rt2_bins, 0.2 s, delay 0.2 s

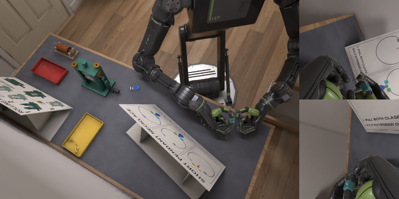R 495 -37 963, 14 99 -1, 80 -12 -59, 5, tips 17 32 106, 19 60 108, 7 45 63, -10 43 56, -22 41 51. L 493 -30 939, -7 -100 -3, -88 5 47, 6, tips 18 -32 106, 18 -63 108, 6 -43 74, -10 -40 66, -22 -39 60. Base. Camera 778 -302 1871, -43 -7 -90, 10 99 -12

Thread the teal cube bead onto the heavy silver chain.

0 128 128 128 128 128 128 255 128 128 128 128 128 128 128 128 128 128 128 128 128 128 128 128 128 128 128 128 128 238 128 128 128 128 128 128 128 128 128 128 128 128 128 128 128 128 128 128
